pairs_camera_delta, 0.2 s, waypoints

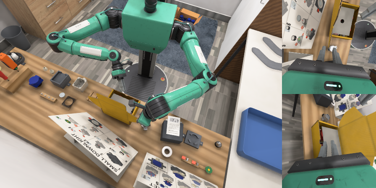R -110 -30 952, 24 96 13, -24 19 -95, 14. L -3 117 768, -33 32 89, 43 -79 45, 24. Base. Camera 964, 5 -47 -88

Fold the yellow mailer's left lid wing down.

R: position x=-1 y=+3 z=-54 rotation rx=+7.3 ry=+3.0 rz=-1.2 grip=-4 | L: position x=-8 y=+11 z=+29 rotation rx=+0.6 ry=+0.0 rz=+0.2 | base forward=+0 left=+0 turn_left=+0.0
